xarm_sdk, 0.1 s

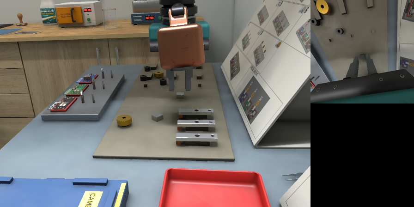R 890 -72 35, 0 0 -100, 97 -22 0, 22. Camera 769 -625 230, 11 92 -38, 99 -14 -5
arm.set_servo_cartesian([889.6, -72.1, 35.5, -179.8, -0.1, 77.0])
arm.set_gripper_position(174)

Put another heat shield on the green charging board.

arm.set_servo_cartesian([890.5, -72.4, 29.0, -179.9, 0.0, 77.0])
